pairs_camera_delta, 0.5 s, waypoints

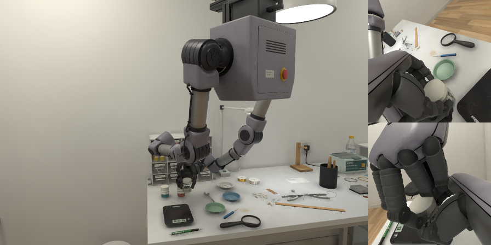R 14 317 1158, -4 66 -75, -100 -4 1, 38, tips 13 19 124, 23 71 125, 5 74 125, -12 42 56, -28 39 51. L 12 282 1158, 3 99 11, -99 2 10, 40, tips 20 -22 124, 23 -79 126, 5 -74 125, -12 -43 55, -28 -40 51. Base. Camera 1332, -3 -99 -13

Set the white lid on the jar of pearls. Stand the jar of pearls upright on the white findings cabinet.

R: position x=+0 y=+0 z=+0 rotation rx=+0.1 ry=-0.1 rz=+0.1 grip=-15 thumb thumb_x=+5 thumb_y=+35 thumb_z=-11 index index_x=-1 index_y=-17 index_z=-5 middle middle_x=+0 middle_y=-18 middle_z=-7 ring ring_x=+0 ring_y=+0 ring_z=+0 little little_x=+0 little_y=+0 little_z=+0 | L: position x=+0 y=+0 z=+0 rotation rx=-0.1 ry=-0.4 rz=-0.2 grip=+18 thumb thumb_x=-7 thumb_y=+15 thumb_z=+1 index index_x=+0 index_y=-1 index_z=+0 middle middle_x=+0 middle_y=-5 middle_z=+0 ring ring_x=+0 ring_y=+3 ring_z=+9 little little_x=+0 little_y=+2 little_z=+8 | base forward=+0 left=+0 turn_left=+0.0
